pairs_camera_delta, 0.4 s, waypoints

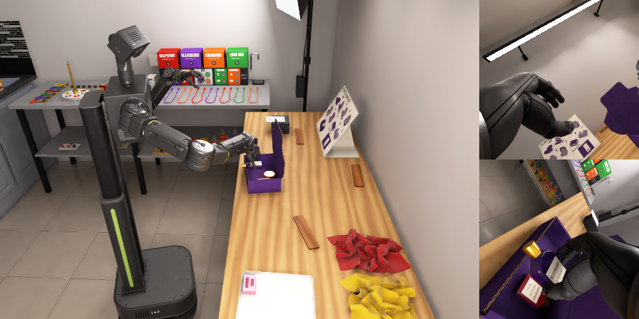R 68 20 1768, 30 82 49, -5 -50 86, 39, tips 13 12 105, 20 64 105, 5 64 106, -8 36 47, -18 35 43. L -217 -408 1997, 73 68 -6, -48 58 66, 32, tips 12 -18 104, 18 -61 105, 4 -62 105, -11 -62 102, -23 -64 91. Base. Camera 1037, -3 -86 -51

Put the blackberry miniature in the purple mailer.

R: position x=+22 y=-42 z=+92 rotation rx=+0.2 ry=-1.2 rz=-1.0 grip=-15 thumb thumb_x=+1 thumb_y=+17 thumb_z=-2 index index_x=-1 index_y=-8 index_z=-2 middle middle_x=+0 middle_y=-7 middle_z=-1 ring ring_x=+0 ring_y=+0 ring_z=+0 little little_x=+0 little_y=+0 little_z=+0 | L: position x=+0 y=+0 z=+1 rotation rx=+0.0 ry=+0.1 rz=+0.0 thumb thumb_x=+0 thumb_y=+0 thumb_z=+0 index index_x=+0 index_y=+0 index_z=+0 middle middle_x=+0 middle_y=+1 middle_z=+0 little little_x=+0 little_y=+0 little_z=+0 | base forward=+0 left=+0 turn_left=+0.0
